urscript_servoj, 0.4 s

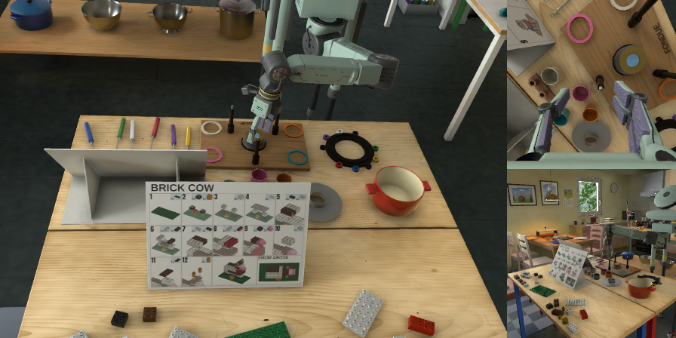R joints -23 106 78 101 71 91 44, 643 -269 170, -1 -12 -99, -81 58 -6, 73. Torso joints 591. Base. Camera 1750 -464 1139, -69 12 -71, 8 99 9
servoj([-0.4072, 1.8434, 1.3654, 1.7696, 1.2327, 1.5945, 0.7759])
rq_move(100)
set_torso([0.591])
set_base([0.000, 0.000, 0.0000])

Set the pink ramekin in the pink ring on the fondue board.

servoj([-0.3263, 1.7979, 1.4856, 1.5980, 1.3398, 1.6405, 1.0893])
